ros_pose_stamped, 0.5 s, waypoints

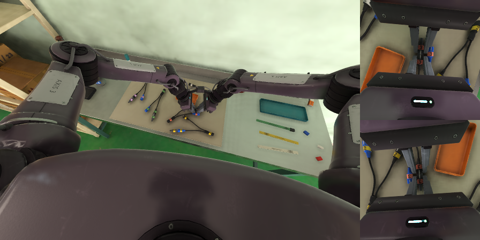R 511 -46 17, -4 45 -89, 100 8 0, 15. L 508 -11 17, 3 -45 -89, -100 -7 0, 16. Base. Camera 120 9 628, 45 7 -89, 15 -99 0
right_pose: {position: {x: 0.5107, y: -0.0456, z: 0.0174}, orientation: {x: -0.659, y: -0.715, z: -0.159, w: 0.173}}
right_gripper: {position: 0.0147}
left_pose: {position: {x: 0.5081, y: -0.0106, z: 0.0173}, orientation: {x: 0.712, y: -0.663, z: 0.169, w: 0.156}}
left_gripper: {position: 0.0162}
base: {forward: 0.0000, left: 0.0000, turn_left: 0.000}

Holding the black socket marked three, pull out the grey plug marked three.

right_pose: {position: {x: 0.5111, y: -0.0547, z: 0.0168}, orientation: {x: -0.658, y: -0.715, z: -0.158, w: 0.173}}
right_gripper: {position: 0.0000}
left_pose: {position: {x: 0.5076, y: -0.0082, z: 0.0167}, orientation: {x: 0.712, y: -0.663, z: 0.170, w: 0.156}}
left_gripper: {position: 0.0000}
base: {forward: 0.0000, left: 0.0001, turn_left: 0.000}
